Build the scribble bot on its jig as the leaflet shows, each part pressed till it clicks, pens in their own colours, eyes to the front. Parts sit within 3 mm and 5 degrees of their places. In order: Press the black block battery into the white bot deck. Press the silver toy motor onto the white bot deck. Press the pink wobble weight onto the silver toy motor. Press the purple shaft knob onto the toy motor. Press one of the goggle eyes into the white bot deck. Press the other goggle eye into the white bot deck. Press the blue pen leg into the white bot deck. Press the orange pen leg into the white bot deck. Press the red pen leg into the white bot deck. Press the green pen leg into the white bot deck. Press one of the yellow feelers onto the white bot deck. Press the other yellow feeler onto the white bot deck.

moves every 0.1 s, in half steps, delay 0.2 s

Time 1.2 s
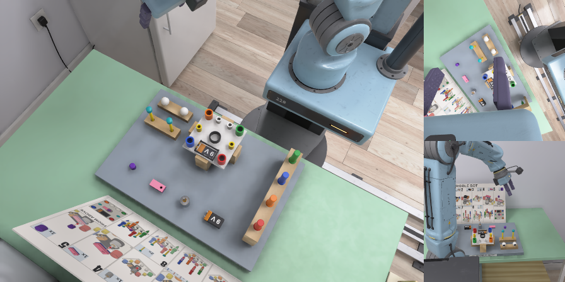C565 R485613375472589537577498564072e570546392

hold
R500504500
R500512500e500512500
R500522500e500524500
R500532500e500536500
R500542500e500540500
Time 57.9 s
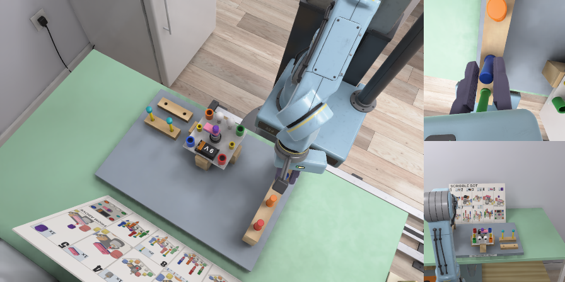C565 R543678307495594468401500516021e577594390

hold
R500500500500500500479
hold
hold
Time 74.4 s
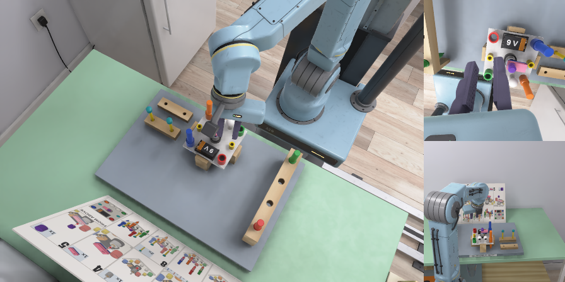C565 R508660327494594466402500518021e574594393

R536506404
R536506404
R536508404498498499500
R533510412
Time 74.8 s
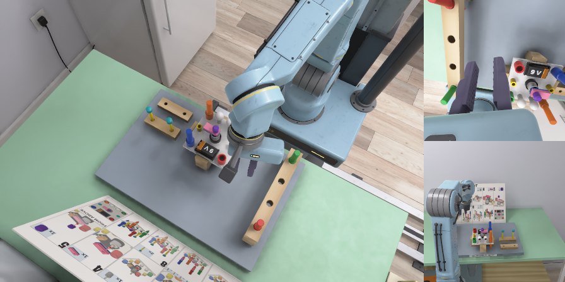C565 R517662304493594466402500518021e570595384

R529512421497500501500
R522516442
R512518468
R504512489
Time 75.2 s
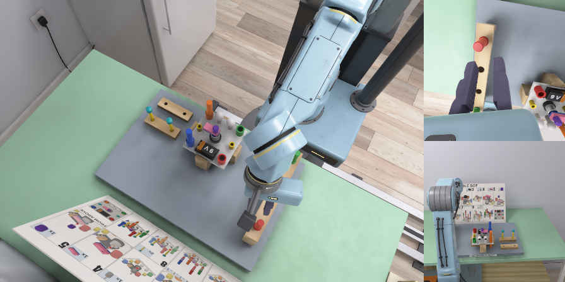C565 R525664284493593465402500518021e567597372

hold
hold
hold
R500516500
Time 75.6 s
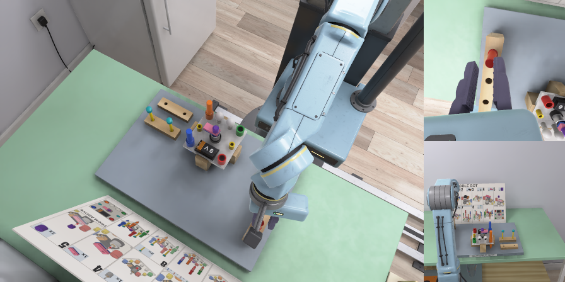C565 R527667280493593464402500518021e566598369

R499534502
R499544502
R499544502
R503534499
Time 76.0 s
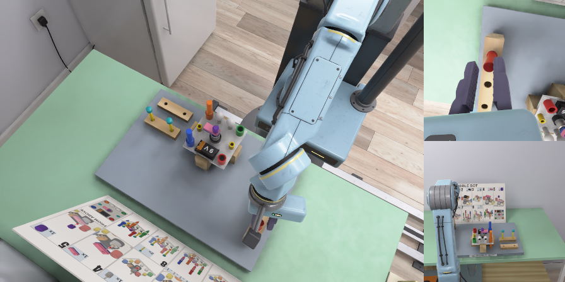C565 R527671280493593464402500518021e566599368

R502522499
R504510501
hold
hold
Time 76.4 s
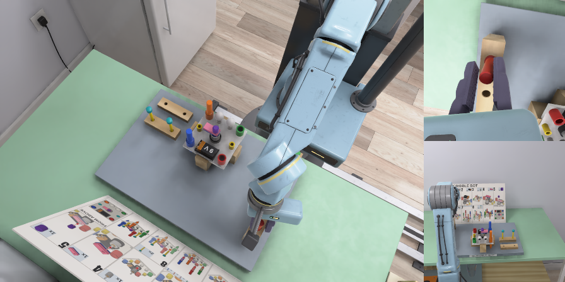C565 R527678280493593464402500518021e565599366

hold
R500500500500500500479
hold
hold
hold
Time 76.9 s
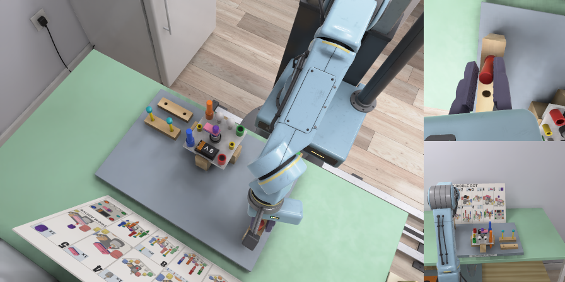C565 R527678280493593464402500518021e565599366

hold
hold
R498498499
R498482499
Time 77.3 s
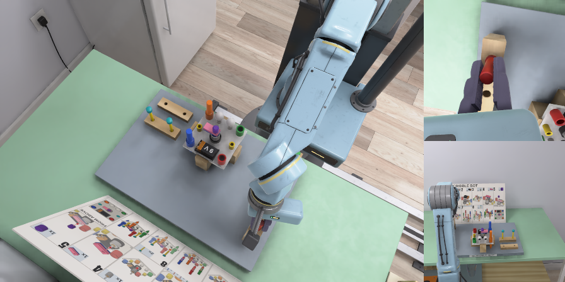C565 R527678280493593464402500518013e565599366

R498462499
R500436500
R500416500
R500404500
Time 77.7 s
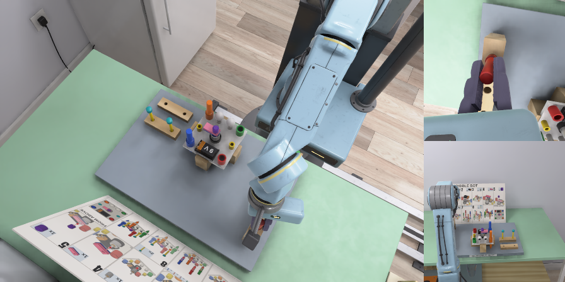C565 R527675280494593464402500518013e565599367

R498402499
R500400500
R499404504
R489426524
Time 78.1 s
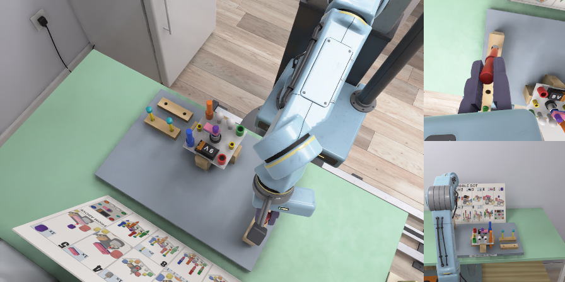C565 R527655280493593464402500518013e567598371

R476456549
R466490571
R462518582
R458530588
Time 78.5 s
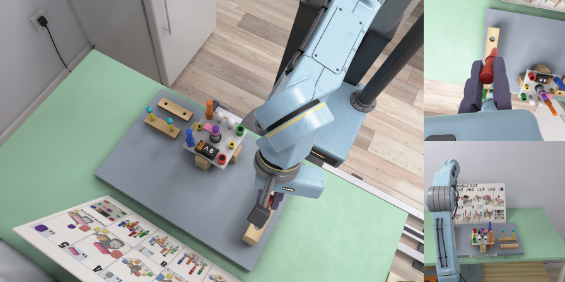C565 R525639284493593464402500518013e568597375

R458530588
R459530586
R460532584
R464538575
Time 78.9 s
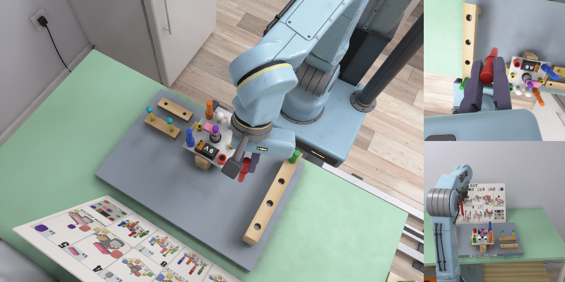C565 R516644304493593464402499518013e571595386

R474544557
R483544535
R493534515
R498520506
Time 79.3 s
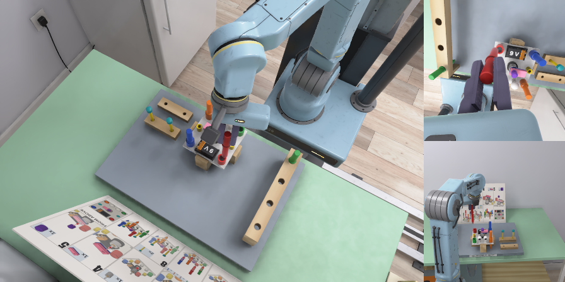C565 R508652320493593464402500518013e573594392

hold
R500500500
hold
R501502498501500498500
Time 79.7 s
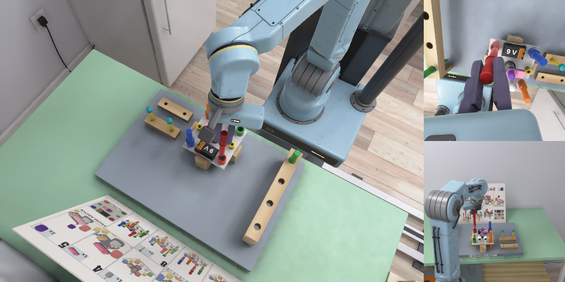C565 R507657322493593464402499518013e573594392

R501514498
R501528498499500498500
R502536501
R500540500
R500546500
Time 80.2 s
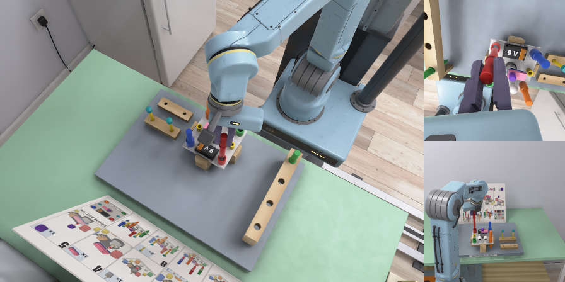C565 R507660322494593464402501518013e572594391

R500552500
R500554500
R500552500
R502540499
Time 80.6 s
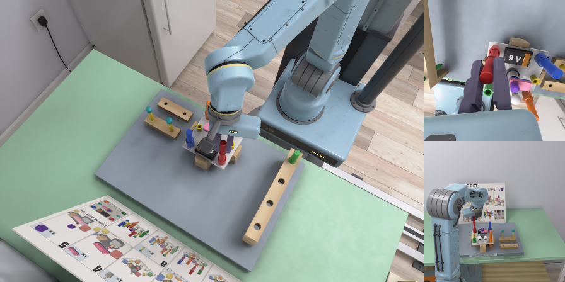C565 R507670322494593464402501518013e570595389

R502528501
R500520500
R500518500
hold
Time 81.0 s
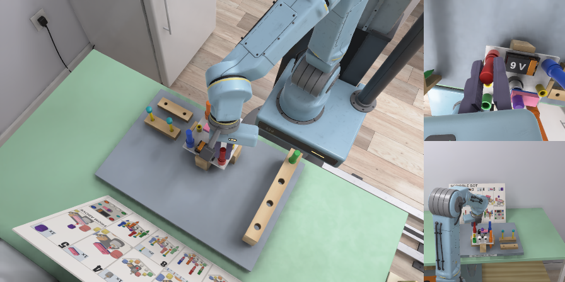C565 R507678322494593464402501518013e568595386

hold
R500508500
R500502500
R500500500
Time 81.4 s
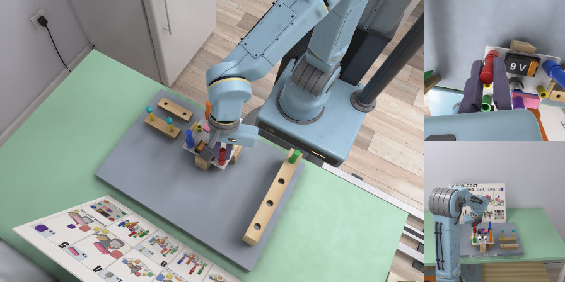C565 R507679322494593463402501518013e568595386

hold
hold
R500500500500500500510
R500500500500500500508
hold
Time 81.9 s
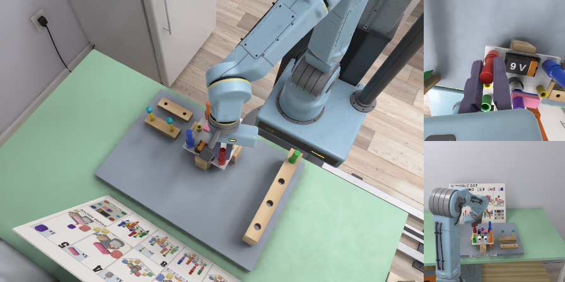C565 R507679322494593464402501518013e568595386

hold
R500496500
R498492499
R498482499
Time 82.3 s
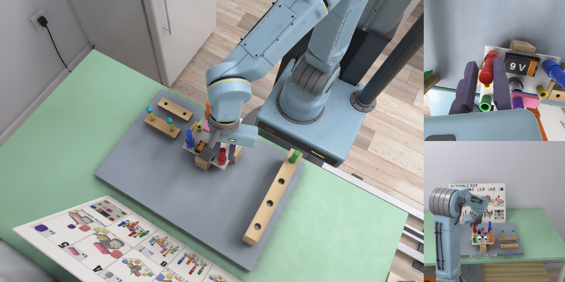C565 R507679322494593464402501518022e568595386

R498470499
R502450501
R504428499
R523428499502498501500
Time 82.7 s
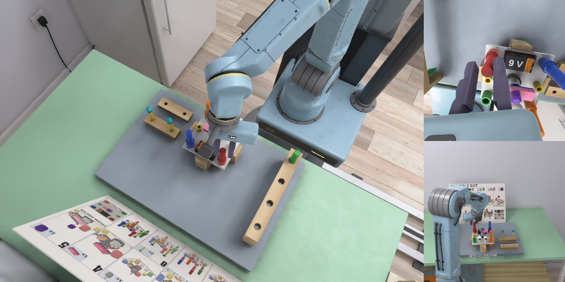C565 R507674322494593464402501518022e569595387

R555450498
R583474496504498499500
R595496498504498499500
R597510496504496499500
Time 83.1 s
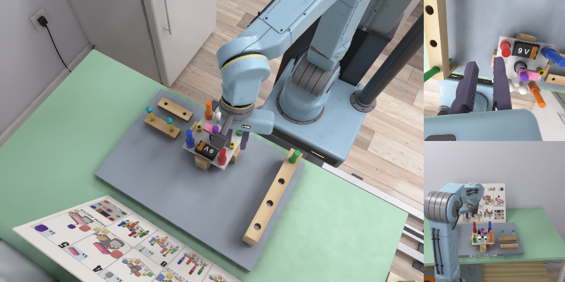C565 R515661322494593465401500517021e574594394

R599512497504496499500
R594514495504496499500
R587516495
R570518498502498501500
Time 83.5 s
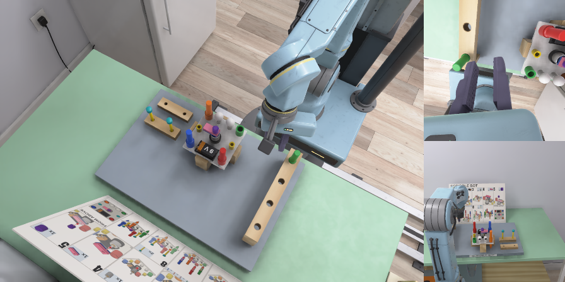C565 R537662321495595468401500514022e582594403

R544520499502498501500
R521518498
hold
hold
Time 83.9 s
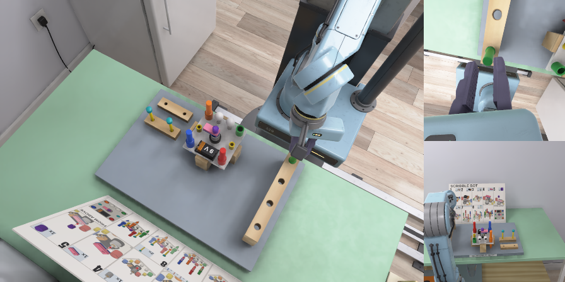C565 R549666321495595469401499513022e586595407

hold
R502516501
R502534501
R500544500
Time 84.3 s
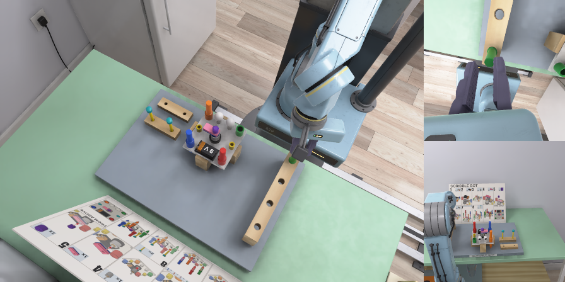C565 R550667320496595469401500513022e586595407

R500544500
R502536501
R504522501
hold
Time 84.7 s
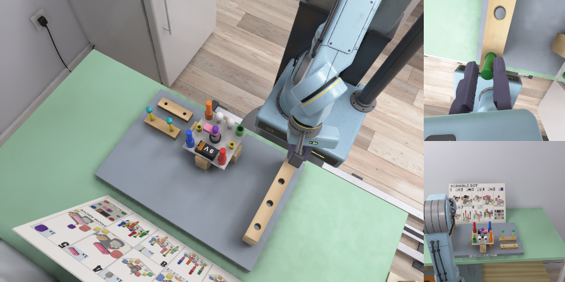C565 R550676320496595469401500513022e584594404

R501502498
hold
R500500500
R500500500500500500479
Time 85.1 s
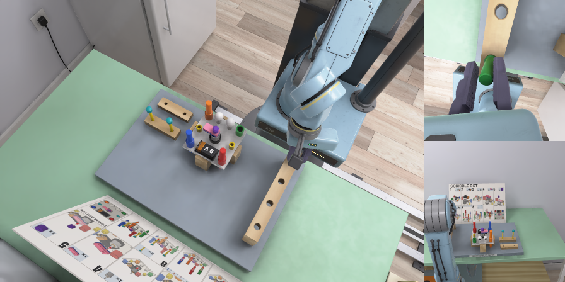C565 R551679320496595469401500513022e584594403

R500500500
hold
hold
hold
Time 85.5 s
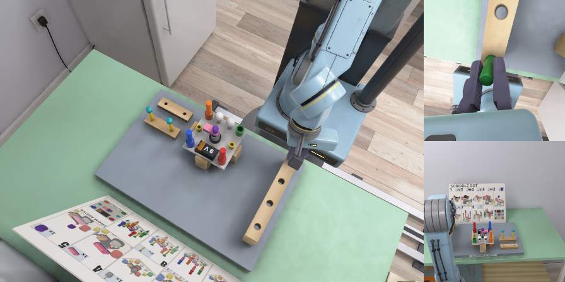C565 R551679320496595469401500513014e584594403

hold
hold
R500486500
R500466500
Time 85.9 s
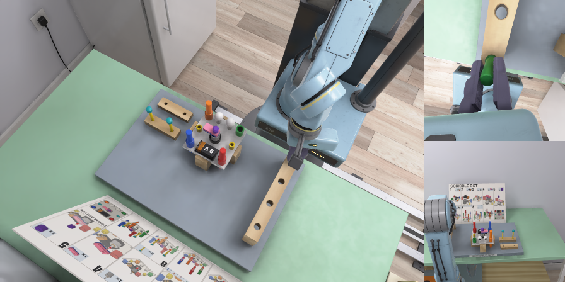C565 R551679320496595469401500513013e584594403

R500442500
R500424500
R499410502
R500404500
